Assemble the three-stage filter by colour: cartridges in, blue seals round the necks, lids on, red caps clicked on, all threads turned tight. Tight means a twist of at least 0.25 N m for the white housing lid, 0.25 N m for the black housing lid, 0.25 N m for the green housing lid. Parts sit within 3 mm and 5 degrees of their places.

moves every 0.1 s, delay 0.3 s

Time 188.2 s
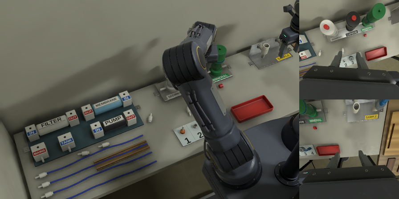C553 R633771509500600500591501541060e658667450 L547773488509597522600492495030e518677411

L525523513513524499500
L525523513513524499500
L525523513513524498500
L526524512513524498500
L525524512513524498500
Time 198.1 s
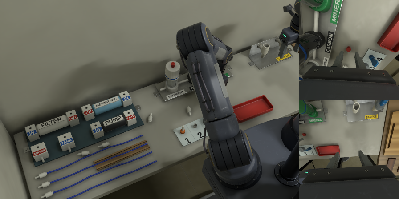C553 R633771509500600500591501541060e659667450 L558813492496600497566500425036e529697450

hold
hold
hold
L499511500
L499522500
L499525500
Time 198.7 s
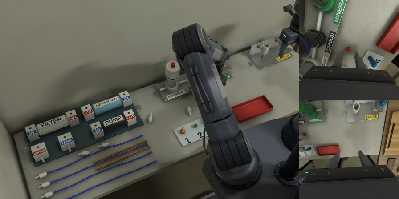C553 R633771509500600500591501541060e658667450 L558812492500600500568500427036e527696448

L500520500
L500512500501500500500
hold
hold
L500499499500500500464
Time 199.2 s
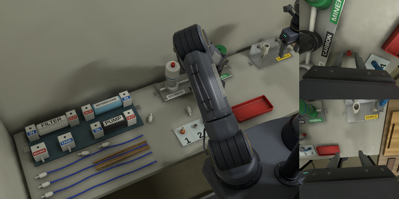C553 R633771509500600500591501541060e659667450 L558822492500600499568500427036e529702454

hold
hold
hold
hold
hold
hold
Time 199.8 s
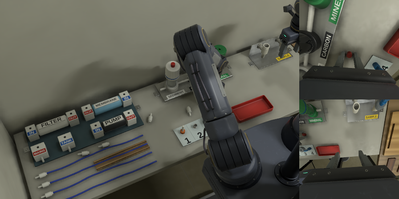C553 R633771509500600500591501541060e659667450 L558823492499600500568500427017e529702454

hold
L500487499
L500473499
L500458499
L500449499
L502443504500497500500
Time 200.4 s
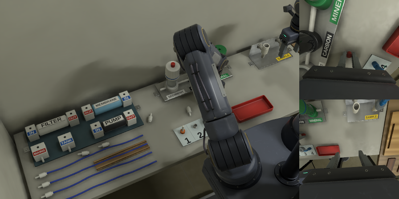C553 R633771509500600499591501541060e658667450 L558818492500600500568500427017e528699451

L504442511500493500500
L508446522500487500500
L511452531500482500500
L514462542500476500500
L516473549500472500500
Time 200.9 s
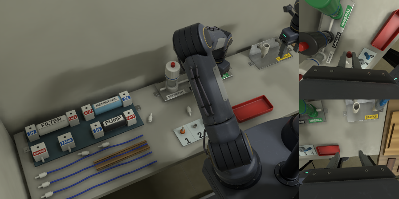C553 R633771509500600500591501541060e658667450 L560790497500600500575501434017e528688440

L517487551500470500500
L517496548501472500500
L513501538501478500500
L510501529501483500500
L505500517501489500500
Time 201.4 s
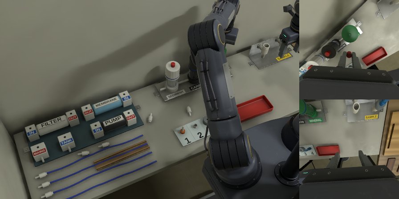C553 R633771509500600500591500541060e658667450 L568778521500600499597500475017e541694452

L503499509501494500500
hold
L499500500
L499500499500500500500
hold
